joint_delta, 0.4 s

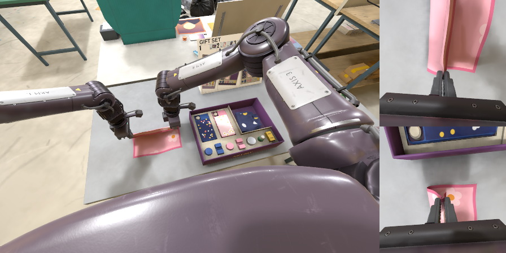R joints 93 8 -124 81 -57 8 75, 488 -31 69, -1 0 -100, -100 1 1, 8. L joints 95 32 -127 91 -56 4 59, 490 189 67, 0 0 -100, -100 0 0, 3. Torso joints 819. Base. Head -14 60. Camera 122 -15 693, 48 -12 -87, -24 -97 0

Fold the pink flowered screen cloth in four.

R485511501539505464522492 L487519497541510465515497 B500500500
